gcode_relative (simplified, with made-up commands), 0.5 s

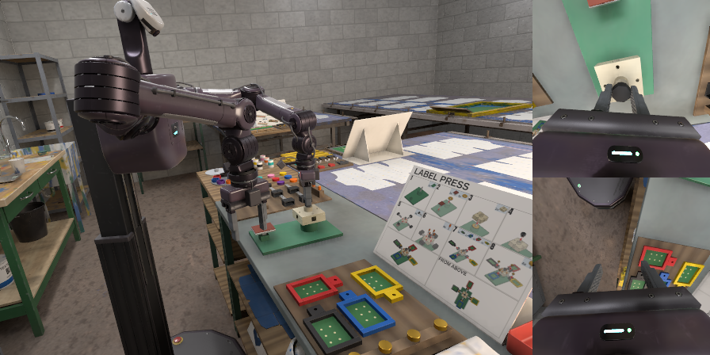R 353 -291 210, 0 0 -100, 82 57 0, 70. L 537 87 127, 0 0 -100, -3 100 0, 32. Base. Camera 429 -1051 575, -3 96 -29, 100 0 -9

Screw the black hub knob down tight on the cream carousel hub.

T2 G91 G1 X0.0 Y0.1 Z0.2 A-0.1 B0.0 C-61.6 S20.3
